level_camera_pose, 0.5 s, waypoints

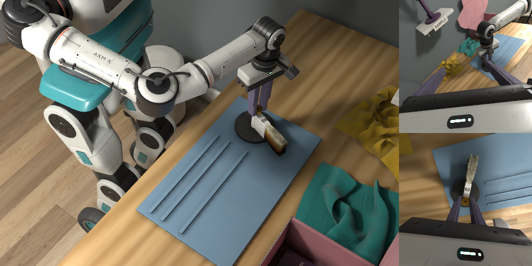R 154 944 819, 0 100 0, -83 0 -55, 25. L 208 654 1031, 32 60 -74, -95 21 -24, 128. Camera 1041, 0 79 61, 100 0 0
R539736455500600500417500445025 L552663508532560426405521476128

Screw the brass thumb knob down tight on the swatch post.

R538736455500600500412500548000
